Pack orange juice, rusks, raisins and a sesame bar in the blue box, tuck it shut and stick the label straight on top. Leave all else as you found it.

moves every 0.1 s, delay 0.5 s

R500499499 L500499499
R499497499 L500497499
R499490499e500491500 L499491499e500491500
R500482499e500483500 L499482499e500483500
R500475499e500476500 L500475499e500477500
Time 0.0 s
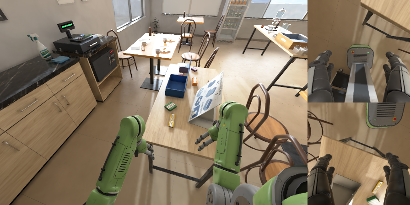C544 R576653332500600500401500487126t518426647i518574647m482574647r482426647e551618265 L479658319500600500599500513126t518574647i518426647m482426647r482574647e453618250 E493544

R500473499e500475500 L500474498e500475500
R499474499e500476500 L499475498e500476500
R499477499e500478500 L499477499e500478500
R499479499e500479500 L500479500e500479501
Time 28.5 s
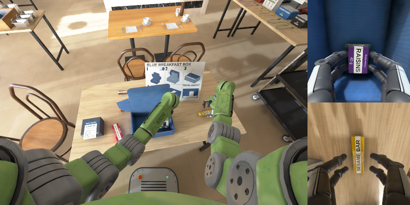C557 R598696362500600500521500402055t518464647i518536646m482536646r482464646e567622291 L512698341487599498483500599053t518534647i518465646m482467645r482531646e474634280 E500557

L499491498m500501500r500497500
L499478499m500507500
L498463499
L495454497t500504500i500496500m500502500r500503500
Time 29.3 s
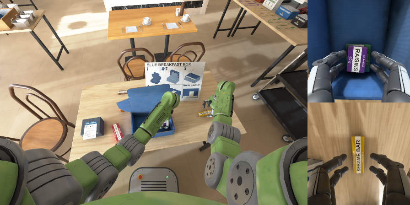C557 R598696361500600500521500402055t518464647i518536646m482536646r482464646e567622291 L512692340486599498483500598060t518538647i518462646m482458647r482538647e474633279 E500557

L446498474502499494500
L446498475502498494500
L446499476501498494500
L446500478501498493500
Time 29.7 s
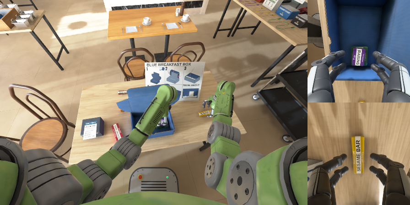C557 R598696361499600500521500402055t518464647i518536646m482536646r482464646e567622291 L505677337490600500482499598067t518541647i518459646m482459647r482541647e469632275 E500557

L444501483500497493500
L443501490499496493500
L442503501497495492500
L443505512495493492500
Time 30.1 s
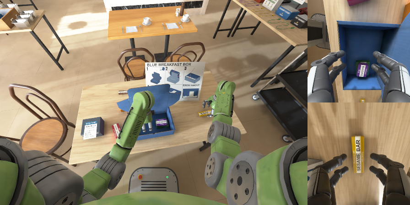C557 R598696362500600500521500402055t518464647i518536646m482536646r482464646e568622292 L481675326501600504480497598067t518542647i518458646m482458647r482542647e452638254 E500557

L449507524493491493500
Re500501501 L454508534491491493500e484487551
L461509542490491493500e478485559
L467509547490490494500
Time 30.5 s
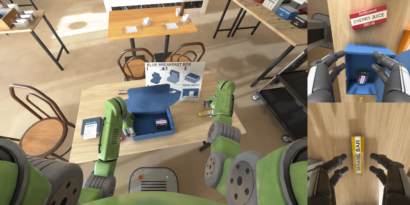C557 R598696362500600500521500402055t518464647i518536646m482536646r482464646e568622292 L459675321513599504475499597067t518542647i518458646m482458647r482542647e449638246 E500557

L472510549491491496500
L477509551493492497500
L486511552496496499500
L497512551501500501500
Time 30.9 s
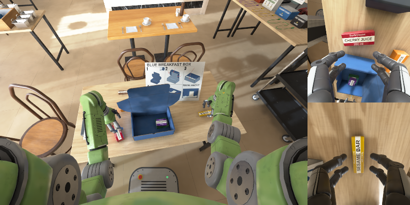C557 R598696362500600500521500402055t518464647i518536646m482536646r482464646e568623292 L441678330524597496466512593067t518542647i518458646m482458647r482542647e446635260 E500557

L517513542509508507500
L534514532517515512500
L541512521519517513500
L536509513517515511500
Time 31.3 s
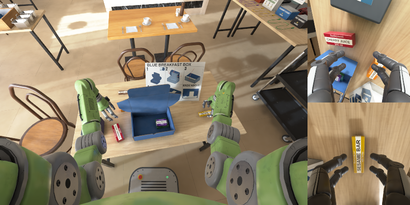C557 R598696362500600500521500402055t518464647i518536646m482536646r482464646e568623291 L429683352533593485456530585067t518542647i518458646m482458647r482542647e433626292 E500557

L521505506511509506500
L507502502
hold
hold
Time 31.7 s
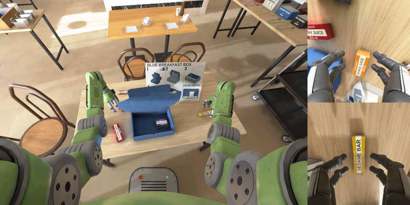C558 R598696361500600500521500402055t518464647i518536646m482536646r482464646e568623290 L437690369522597493467514593068t518542647i518458646m482458647r482542647e440627296 E500557

hold
hold
hold
L500499497
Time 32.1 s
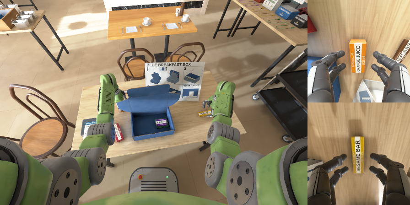C557 R598696362500600500521500402055t518464647i518536646m482536646r482464646e568623291 L443691373514599503477500597068t518542647i518458646m482458647r482542647e443629294 E500557

hold
hold
hold
L500509498500499501500
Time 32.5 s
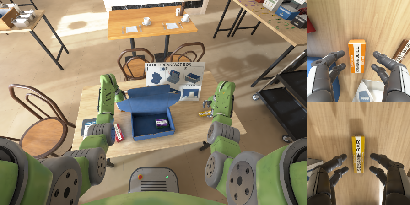C557 R598696361500600500521500402055t518464647i518536646m482536646r482464646e568623291 L444692373514599503477500597068t518542647i518458646m482458647r482542647e444630293 E500557

L500518498500498501500
L500520497500498500500
L500516498500498500500t500497500i500503500m500503500r500497500
L500515498t500492500i500508500m500508500r500492500
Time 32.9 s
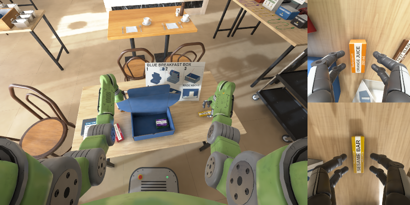C557 R598696361500600500521500402055t518464647i518536646m482536646r482464646e568623291 L444692372514599504477500597068t518542647i518458646m482458647r482542647e444630293 E500557

L500512499t500488500i500512500m500512500r500488500
L500506499t500488500i500512500m500512500r500488500
Lt500488500i500512500m500513500r500488500
L500499499t500498499i500502499m500503499r500497499
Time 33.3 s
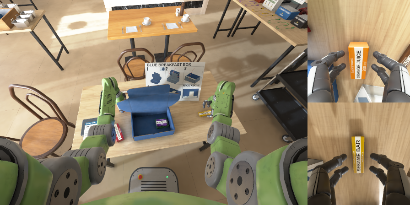C557 R598696361500600500521500402055t518464647i518536646m482536646r482464646e568623291 L444699372513599503474500597067t518541647i518459646m482459647r482542647e444631293 E500557

Lt500493497i500511497m500512496r500490497
Lt500486495i500521493m500522492r500480493
Lt500482494i500525492m500526491r500475492
Lt500483495i500524493m500525492
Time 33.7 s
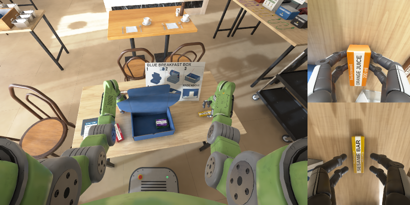C557 R598696361500600500521500402055t518464647i518536646m482536646r482464646e568623291 L444703372513599503474500596045t518530647i518469647m482469647r482530647e444631293 E500557

Li500523493
hold
L499496499
L499484499
L500471499
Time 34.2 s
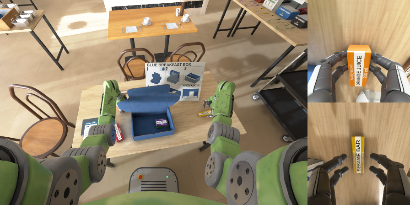C557 R598696361500600500521500402055t518464647i518536646m482536646r482464646e568623291 L444703372513599503474500596042t518529646i518471646m482471646r482529646e444631293 E500557

L500459499
L497454498
L485455496496501498500
L470460494492501497500
L457468493489502496500
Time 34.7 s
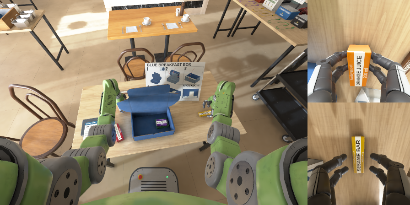C557 R598696361500600500521500402055t518464647i518536646m482536646r482464646e568623291 L444697371513599504474500596042t518529646i518471646m482471646r482529646e444631292 E500557

L450477490488502496500
L451482482488501497500
L458484472490501499500
L473486458494501503500
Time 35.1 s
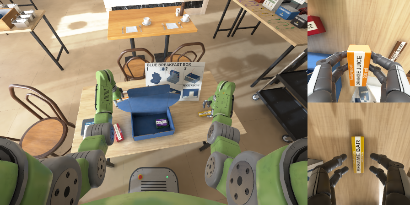C557 R598696361500600500521500402055t518464647i518536646m482536646r482464646e568623291 L438679370515599499474505597042t518529646i518471646m482471646r482529646e441626295 E500557

L487489448498500507500
L501493445502499510500
L510495447504499510500
L520498450504500510500
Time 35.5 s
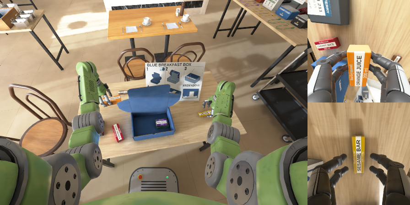C558 R598696361500600500521500402055t518464647i518536646m482536646r482464646e568623290 L421672364519597485476520595042t518529646i518471646m482471646r482529646e434618300 E500557

L527500453504500509500
L537503461505501506500
L545505471505502503500
L550507483504502500500
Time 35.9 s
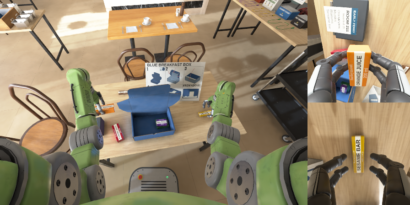C557 R598696361500600500521500402055t518464647i518536646m482536646r482464646e568623291 L417669344509599486474516595042t518529646i518471646m482471646r482529646e436620285 E500557

L553508495503503497500
L554508505502503494500
L553509511502504492500
L552508514502504492500
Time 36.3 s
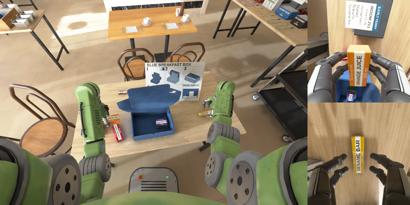C557 R598696362500600500521500402055t518464647i518536646m482536646r482464646e568623292 L432669326496600495473503596042t518529646i518471646m482471646r482529646e448629257 E500557

L552508514502503492500
L547506513502503493500
L540505511502503493500
L526503506502502495500
